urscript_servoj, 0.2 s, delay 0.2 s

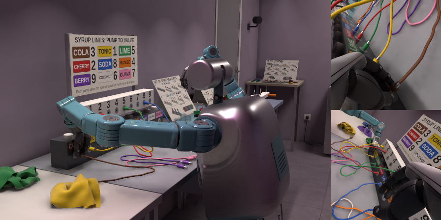R joints 108 76 -34 94 122 -103 -15, 423 -371 288, 8 17 -98, 58 79 19, 24, tips 15 27 124, 24 67 125, 7 66 125. L joints 112 37 -85 62 113 -80 -68, 651 233 63, 15 14 -98, -1 99 14, 9, tips 16 -34 124, 24 -59 125, 7 -59 125. Torso joints 151. Base. Camera -346 1424 520, 44 -88 -18, -89 -45 0
servoj([1.8853, 1.3184, -0.5994, 1.6478, 2.1267, -1.7914, -0.2598]) # right
rq_move(190) # right
set_thumb([0.015, 0.027, 0.124]) # right
set_index([0.024, 0.067, 0.125]) # right
set_middle([0.007, 0.066, 0.125]) # right
servoj([1.9538, 0.6508, -1.4832, 1.0880, 1.9737, -1.4003, -1.1832]) # left
rq_move(230) # left
set_thumb([0.016, -0.034, 0.124]) # left
set_index([0.024, -0.059, 0.125]) # left
set_middle([0.007, -0.059, 0.125]) # left
set_torso([0.151])
set_base([0.000, 0.000, 0.0000])

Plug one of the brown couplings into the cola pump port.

servoj([1.8850, 1.3148, -0.6012, 1.6452, 2.1236, -1.7912, -0.2604]) # right
set_middle([0.007, 0.067, 0.125]) # right
servoj([1.9517, 0.6349, -1.4790, 1.0486, 1.9705, -1.4009, -1.2041]) # left
rq_move(255) # left
set_thumb([0.017, -0.055, 0.116]) # left
set_index([0.022, -0.048, 0.122]) # left
set_middle([0.006, -0.048, 0.120]) # left
set_base([0.000, 0.000, -0.0001])
